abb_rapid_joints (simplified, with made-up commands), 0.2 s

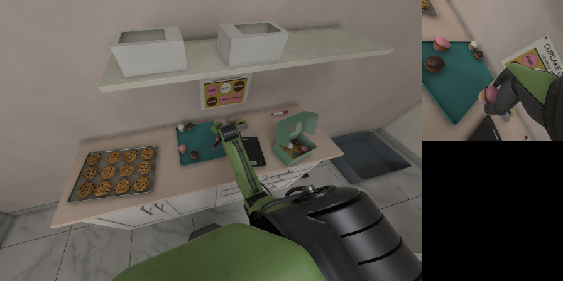R joints 10 8 105 -72 -15, 553 -233 151, 13 -29 -95, 98 19 8, 24, tips 15 19 124, 16 73 125, 6 44 71, -10 40 63. Torso joints 918. Base. Camera 119 -25 765, 56 -20 -80, -34 -94 0
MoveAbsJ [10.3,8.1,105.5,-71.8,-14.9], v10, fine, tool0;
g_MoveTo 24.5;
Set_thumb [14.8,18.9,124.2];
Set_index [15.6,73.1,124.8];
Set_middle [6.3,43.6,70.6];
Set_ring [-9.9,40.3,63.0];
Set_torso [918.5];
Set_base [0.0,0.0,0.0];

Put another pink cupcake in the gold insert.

MoveAbsJ [8.1,15.0,110.9,-77.4,-5.1], v300, fine, tool0;
g_MoveTo 9.7;
Set_thumb [14.9,21.5,124.5];
Set_index [15.9,70.3,124.4];
Set_middle [6.2,43.6,71.3];
Set_ring [-9.9,40.3,62.9];
